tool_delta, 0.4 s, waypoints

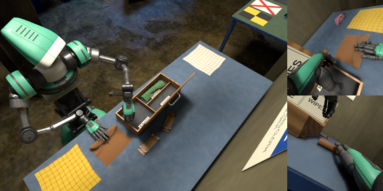R -272 1279 537, 49 82 -28, 59 -55 -58, 30, tips 56 104 74, 27 145 95, 4 153 102, -17 143 100, -40 123 85. L -105 1110 604, -18 97 13, -23 -17 96, 70, tips 15 -4 125, 21 -89 125, 4 -89 126, -13 -90 121, -28 -91 108. Base. Camera 2069, 2 82 57, 100 -2 0

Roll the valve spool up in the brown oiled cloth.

R500501504501501500499i500498502m500500500r499501497l499500500 L500499500500500500499t500500500i500500500m500500500r500500500l500500500 B500500500
